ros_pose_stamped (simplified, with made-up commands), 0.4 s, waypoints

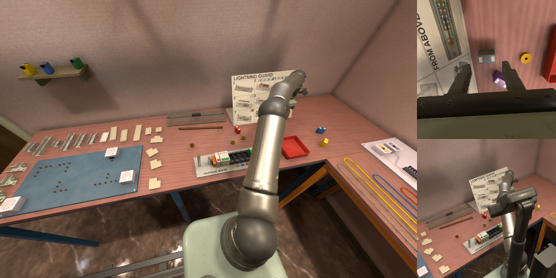R 591 -432 88, 0 0 -100, -100 1 0, 52. Base. Head -12 49. Camera 9 134 632, 65 -13 -75, -20 -98 0
pose: {position: {x: 0.5910, y: -0.4324, z: 0.0880}, orientation: {x: -0.704, y: 0.710, z: 0.000, w: 0.002}}
gripper: {position: 0.0515}
base: {forward: 0.0000, left: 0.0000, turn_left: 0.000}
head: {pan: -0.201, tilt: 0.850}

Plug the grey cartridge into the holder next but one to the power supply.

pose: {position: {x: 0.5914, y: -0.4322, z: 0.0327}, orientation: {x: -0.704, y: 0.710, z: -0.002, w: -0.002}}
head: {pan: -0.200, tilt: 0.850}
